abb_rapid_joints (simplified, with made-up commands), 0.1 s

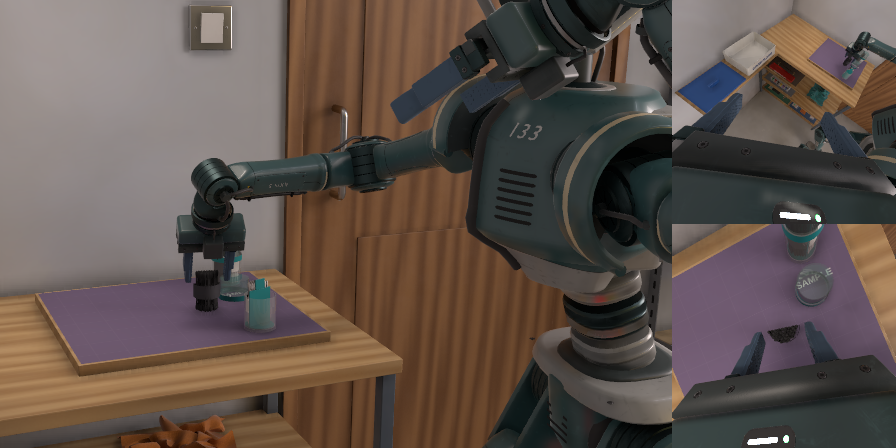R joints 41 65 -44 95 -136 101 109, 441 -508 88, 0 -48 -88, -100 0 0, 56. L joints -12 88 67 105 -51 92 -17, 341 363 498, 53 -61 -59, -76 -65 -2, 110. Torso joints 399. Base. Camera 653 1216 608, -24 -94 -24, -97 24 3
T_ROB_R: MoveAbsJ [40.7,64.6,-44.4,94.8,-135.9,101.1,109.0], v10, fine, tool0;
T_ROB_R: g_MoveTo 56.4;
T_ROB_L: MoveAbsJ [-12.4,88.0,66.9,105.1,-51.4,92.0,-17.1], v10, fine, tool0;
T_ROB_L: g_MoveTo 110.0;
Set_torso [398.9];
Set_base [0.0,0.0,0.0];

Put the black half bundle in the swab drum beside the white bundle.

T_ROB_R: MoveAbsJ [40.5,64.5,-44.5,94.7,-136.1,100.8,109.1], v20, fine, tool0;
Set_base [0.1,0.1,0.0];
